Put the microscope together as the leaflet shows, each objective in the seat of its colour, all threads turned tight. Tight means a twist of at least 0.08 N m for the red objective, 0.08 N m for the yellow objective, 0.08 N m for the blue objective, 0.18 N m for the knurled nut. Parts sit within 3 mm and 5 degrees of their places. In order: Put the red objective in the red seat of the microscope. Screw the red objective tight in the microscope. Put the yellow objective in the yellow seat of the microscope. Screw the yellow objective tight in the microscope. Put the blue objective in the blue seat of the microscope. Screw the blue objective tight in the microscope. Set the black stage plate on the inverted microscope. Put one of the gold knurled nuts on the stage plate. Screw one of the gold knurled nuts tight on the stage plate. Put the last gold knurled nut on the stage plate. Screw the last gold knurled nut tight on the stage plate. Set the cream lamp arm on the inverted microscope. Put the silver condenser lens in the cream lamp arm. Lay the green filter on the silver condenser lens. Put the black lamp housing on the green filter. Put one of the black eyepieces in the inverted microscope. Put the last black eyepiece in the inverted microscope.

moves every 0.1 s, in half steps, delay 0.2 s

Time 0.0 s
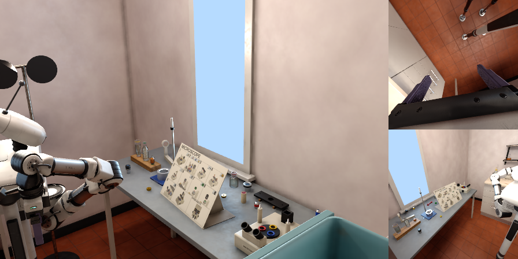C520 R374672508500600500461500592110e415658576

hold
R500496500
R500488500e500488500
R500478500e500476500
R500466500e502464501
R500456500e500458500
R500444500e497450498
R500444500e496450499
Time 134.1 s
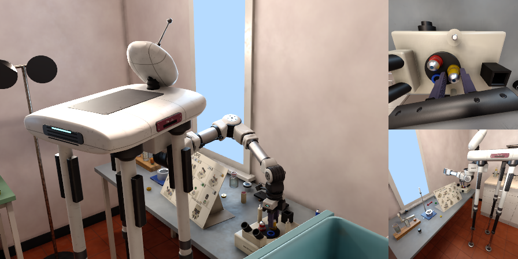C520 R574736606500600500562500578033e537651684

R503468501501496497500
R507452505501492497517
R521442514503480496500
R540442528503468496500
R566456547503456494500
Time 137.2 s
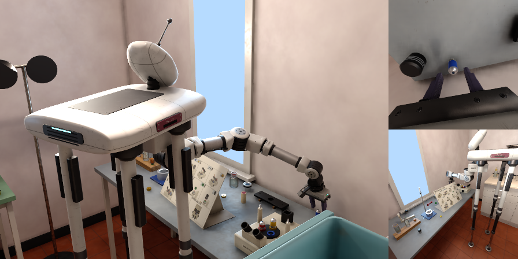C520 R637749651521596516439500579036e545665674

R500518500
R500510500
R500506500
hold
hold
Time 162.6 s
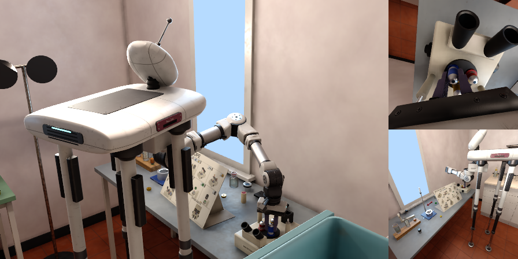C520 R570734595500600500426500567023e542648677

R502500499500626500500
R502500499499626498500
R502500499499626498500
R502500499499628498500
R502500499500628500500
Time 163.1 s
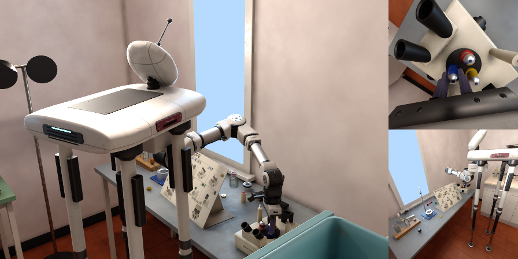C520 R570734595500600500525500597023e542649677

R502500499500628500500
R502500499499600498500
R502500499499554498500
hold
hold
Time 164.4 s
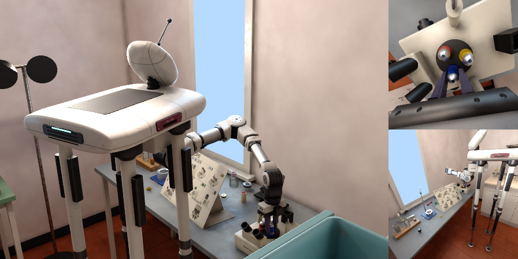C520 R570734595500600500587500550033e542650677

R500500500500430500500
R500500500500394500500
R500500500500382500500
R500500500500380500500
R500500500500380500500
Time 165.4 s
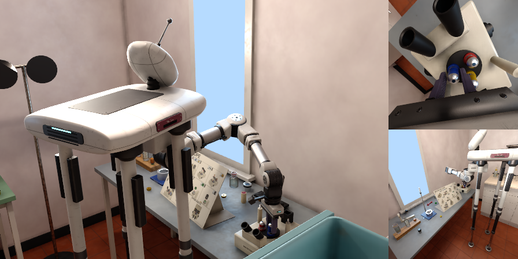C520 R570734595500600500453500588033e542647676

R500500500500380500500
R500500500500380500500
R501500502500380500500
R500500500500380500500
R500500500500378500500
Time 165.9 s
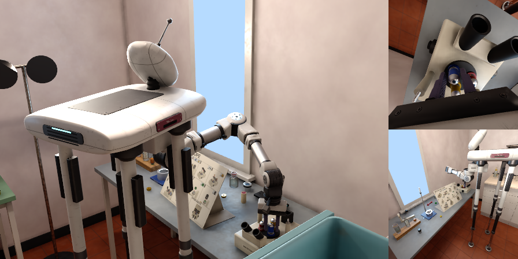C520 R570734595500600500400500494033e542646676

R500500500500404500481
R500500500500448500500
hold
hold
hold
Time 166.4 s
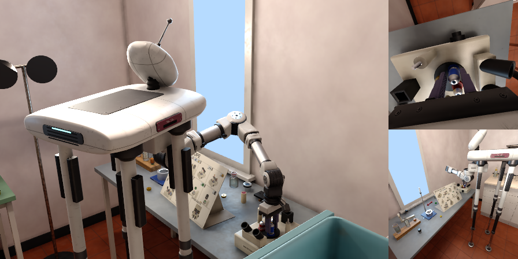C520 R570735595500600500424500435033e542645675

hold
hold
hold
R500500500500526500500
R500500500500572500500
R501500502500610500500
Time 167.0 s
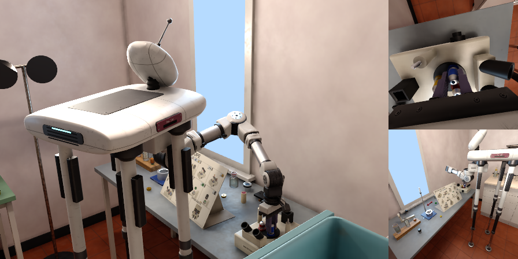C520 R570735595500600500421500439023e542645675

R501500502500624500500
R503500501500626500500
R503500501500628500500
R503500501499628498500
R503500501499626498500
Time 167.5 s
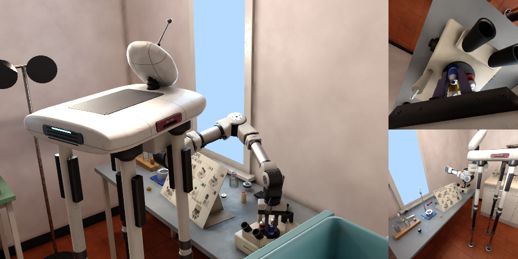C520 R570735595500600500406500535023e542647676

R503500501500626500500
R504500500500626500500
R504500500499628498500
R504500498499628498500
R502500499499630498500
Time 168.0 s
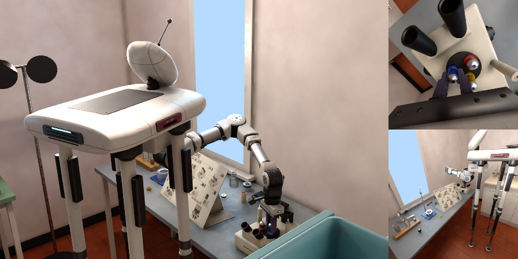C520 R570735595500600500487500599024e542649677

R499500498500628500500
R500500500500602500500
R500500500500556500500
hold
hold
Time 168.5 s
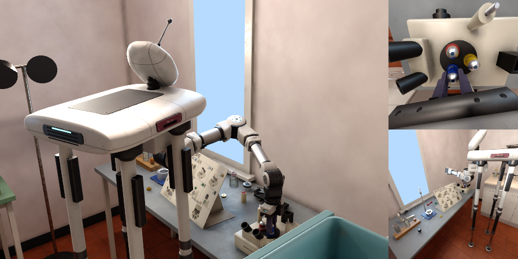C520 R570735595500600500569500573023e542650677

hold
R498500501500502500510
hold
hold
hold
R502496499
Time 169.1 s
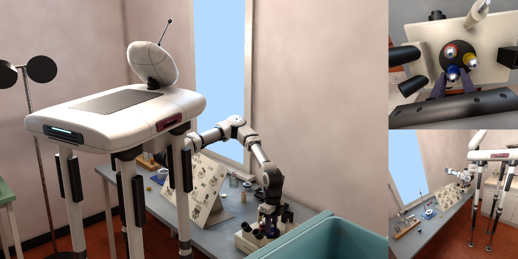C520 R570735595500600500570500571033e542650677

R502490499
R501476502
R500460504
R501448515500492500540
R502446533500480500540
R508456562500460500540
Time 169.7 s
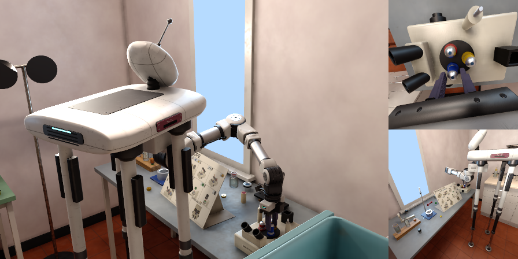C520 R570729596500600500570500571033e540646679

R517476591500436500540
R524496612500412500540
R524510621500396500537e435484562
R523518624500388500500e438486554
R522522622500384500500
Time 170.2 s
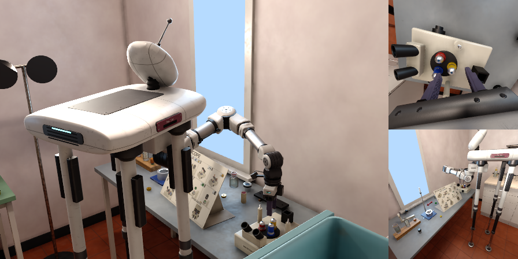C520 R574722618501600500517500599077e527641693

R522524622500382500500
R522524622500382500500
R522524622500384500500
R521524620500384500500
R521524620500384500500
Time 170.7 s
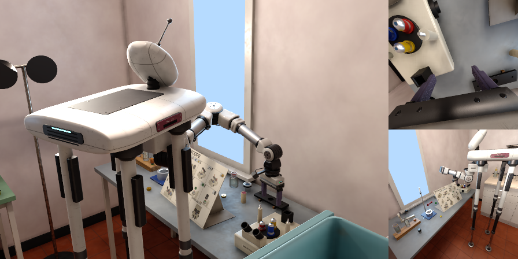C520 R580727646500600500432500573085e514640703

R521526620500384500500
R520530618500386500500e478508514
R520536614500392500500e485510510
R518540597502408499500e495518507
R514544577502428499500
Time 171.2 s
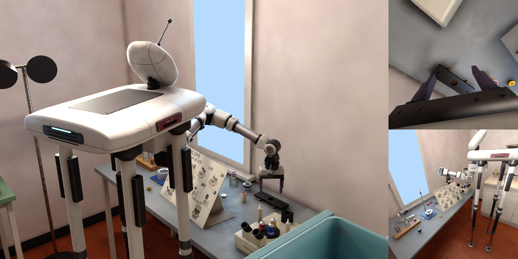C520 R586735678500600499404500474085e507643708

R508538550502454499500
R503528528500476500500
R501516511500492500500
hold
hold
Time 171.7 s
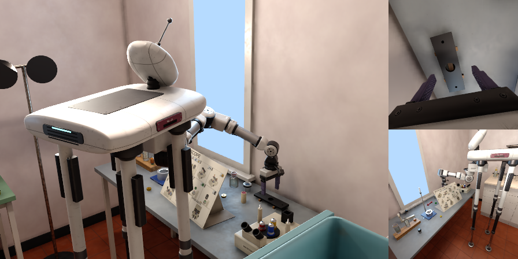C520 R588743690500600500420499440085e507648709

hold
R503504501
R504510503
R505524502
R506534503502498499483
R506542503
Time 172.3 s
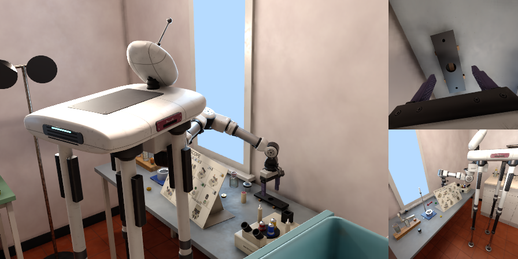C520 R588746691500600500420500440085e508649708

R504544503
R501540502
R500532500
R500520500
R500512500
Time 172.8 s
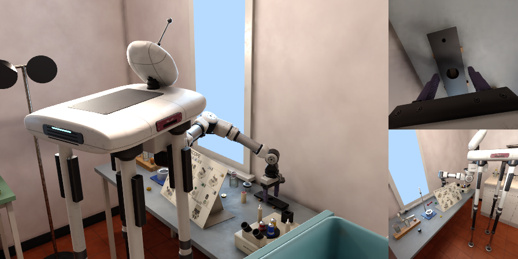C520 R589756691500600501421500439068e510655708

hold
R500502500
hold
hold
hold
R500500500500500500480
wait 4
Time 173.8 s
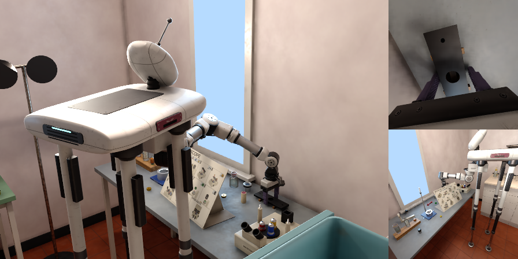C520 R589757691500600501421500439068e511656708

hold
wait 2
R500496500
R500490500
R501472497
R500450491
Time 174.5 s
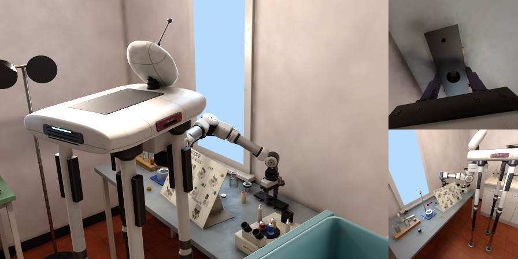C520 R589757691500600501421500439058e510656708

R496428475
R493412456
R489412433
R487420412498500501500
R484436393
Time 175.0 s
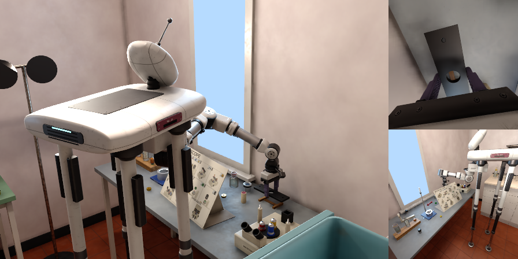C520 R588740683500600501421501439058e508645707

R482446385498498501500
R482452381
R482456378e527486479
R482458376e532492476
R480458377e537504476
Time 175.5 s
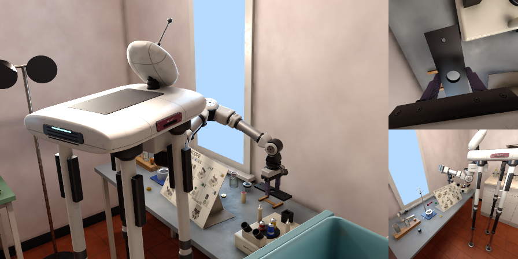C520 R583725652500600500421500438058e513635702

R481458379e542506473
R481460379e548500463
R482466381498498501500e552490452
R481474383
R484486398
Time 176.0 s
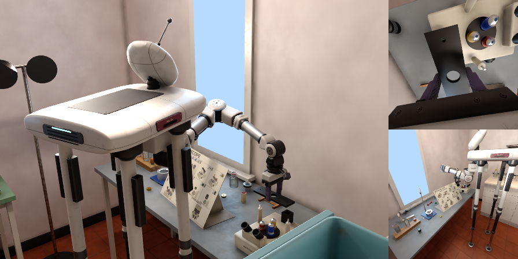C520 R578717625500600500422500438058e524634693

R488500418
R491508446
R496512471
R498508488
R498504496
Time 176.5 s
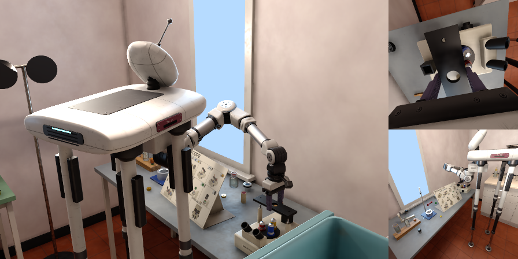C520 R575717606500600500422500438058e533634683

hold
hold
hold
R500500500
R500504500
R498508501
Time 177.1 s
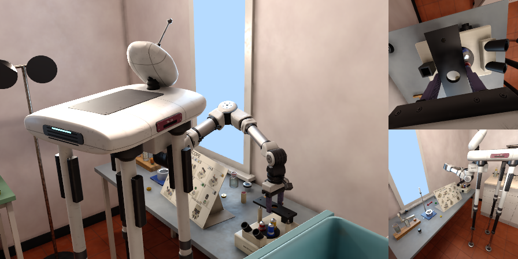C520 R575717606500600500422500438058e533635683

R498512501503500501500
R498516501
R499518498
R499520498
R500520500
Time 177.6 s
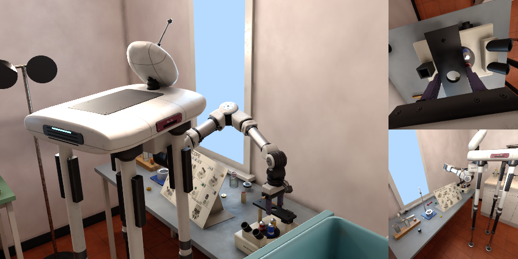C520 R575721606499600501422500438058e535636683

R500518500
R500514500
R500508500
R500504500
hold
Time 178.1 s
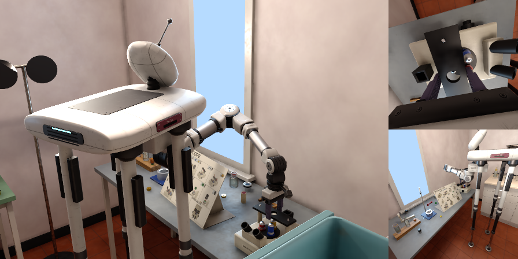C520 R575725606499600501422500438058e536638682

hold
R498502501500500500512
hold
hold
R500500500
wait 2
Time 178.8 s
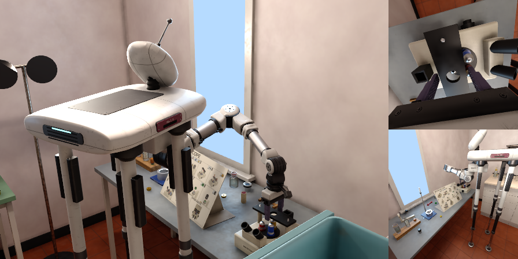C520 R574725606499600501422500438070e536638682

R500496500
R500490500
R499476503
R496460509498496501500
R487452527499488503480
R476454549500480504500e458494545
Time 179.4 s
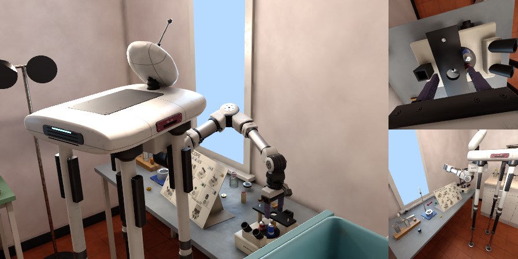C520 R574720607499600500423500436070e534636683

R466470577499474507500e441512568
R453494600500470509500e423514577
R448518614500468509500
R443532619500468509500
R444538620501466511500
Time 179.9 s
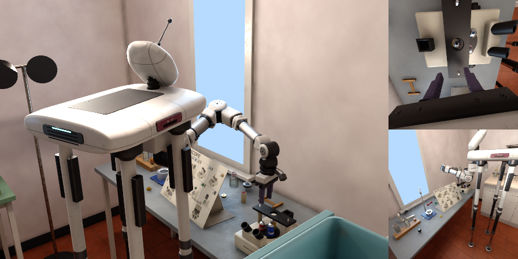C520 R565716627494600500438496421050e518636699

R444542620503466510500
R446544620505466509500
R443544619505466509500
R443544619503466510500
R445544618503466510500
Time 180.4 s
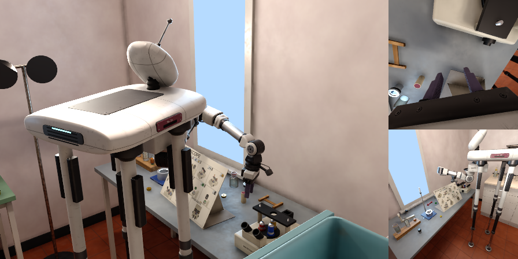C520 R550727660486599498467494406050e493638712

R446544620506468511500
R446542620507468510500
R445542618507468510500
R445542618507468510500
R448538607505470509500
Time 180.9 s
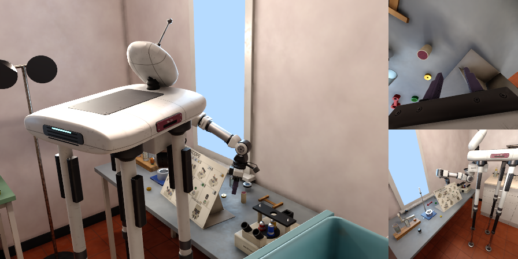C520 R536738689478598497496496400050e474641716

R458532591506474506500
R470522566506482506500
R481514542505490504500
R492506520501494502500
R497502506
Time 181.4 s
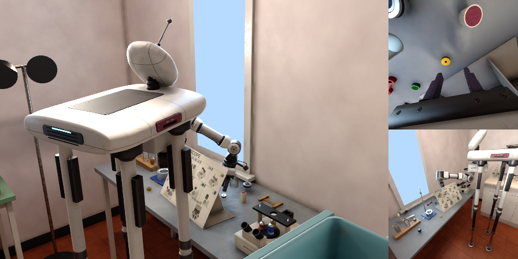C520 R528745707474596496513500401050e465643717

hold
hold
hold
R504506503
R506512503
R507522505
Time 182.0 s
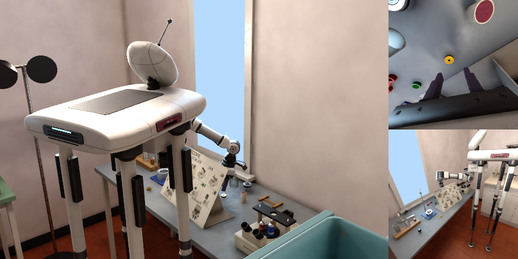C520 R528745708474596496514500401050e465644717

R507530505503502501500
R506540506
R505544504500500500485
R504540503500500500500
R503530501
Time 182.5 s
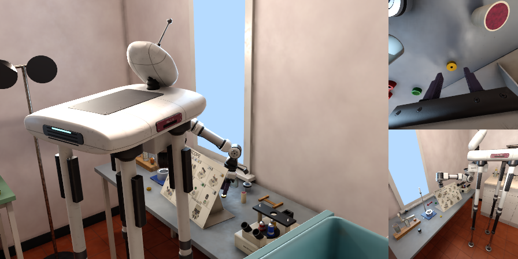C520 R530753709473596497513500401050e468649718

R500520500
R498512501
R500506500
hold
hold
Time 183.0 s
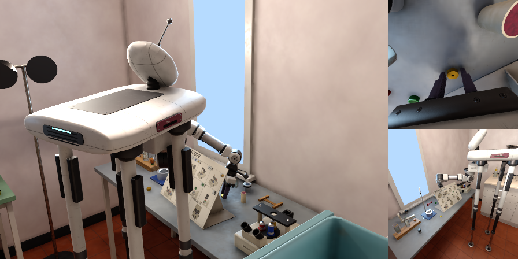C520 R530758709473596497513501401035e470652719

hold
R500500500500500500485
hold
hold
hold
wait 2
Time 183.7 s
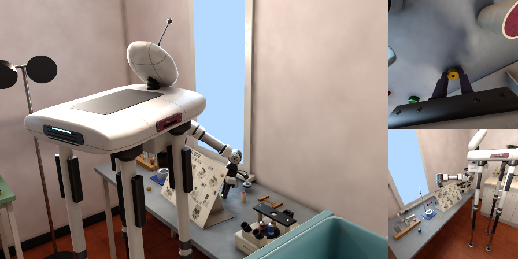C520 R530758709473596497513501401025e470653719

R500496500500500500492
R502490499
R506476490
R512458476500504500500
R521440455500508500500
R531430436499512498500
R541426419499516498500
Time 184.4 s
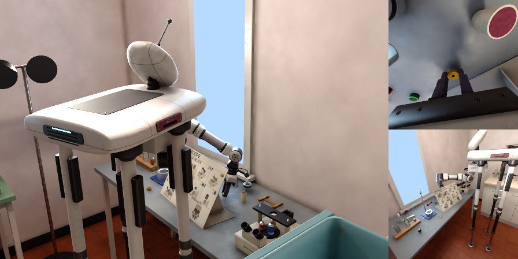C520 R532751704473596498510501401025e471648718

R546426408499520498500
R548428399500522500500
R550432398498520501500
R550434398497520499500
R550436398499520498500
